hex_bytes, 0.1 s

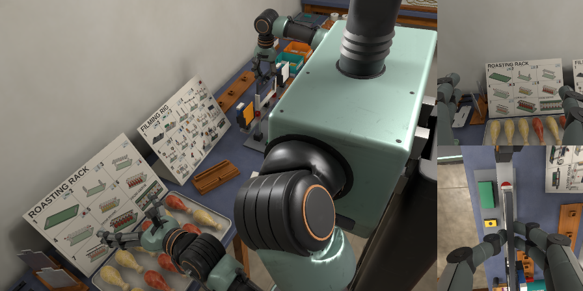R 108 698 1088, -4 100 5, -83 -6 56, 1, tips 0 -9 145, 12 9 146, -12 9 146. L -282 617 414, -80 18 57, 59 11 80, 126, tips 0 75 145, 12 -74 147, -12 -74 147. Base. Camera 1000, -8 69 72, 99 11 0

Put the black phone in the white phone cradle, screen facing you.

8027FA804800800800FFF800800800800800800800800800800800800800800800000800800800800800800800800800800800800
